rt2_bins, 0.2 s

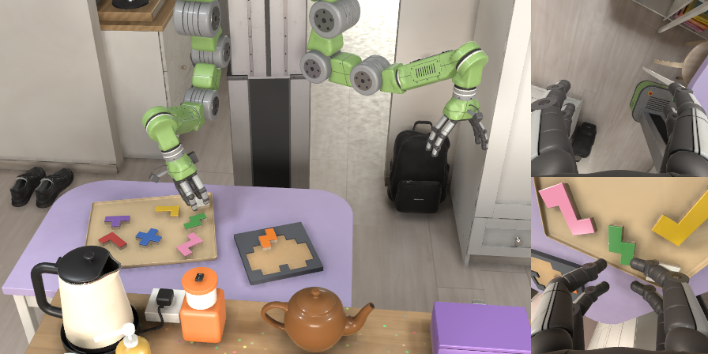R 414 -200 75, 10 32 -94, -85 -47 -25, 30, tips 18 -24 146, 18 22 146, -18 24 146, -18 -23 146. L 347 527 204, 8 -1 -100, 25 -97 3, 126, tips 18 74 147, 18 -74 147, -18 -74 147, -18 74 147. Base. Camera 1948 56 1219, -82 -3 -57, -2 100 -3

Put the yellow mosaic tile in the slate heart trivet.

0 111 97 126 136 157 82 199 128 128 128 128 128 128 128 128 128 128 128 128 128 128 128 128 128 128 0 128 128 128 128 128 128 128 128 128 128 128 128 128 128 128
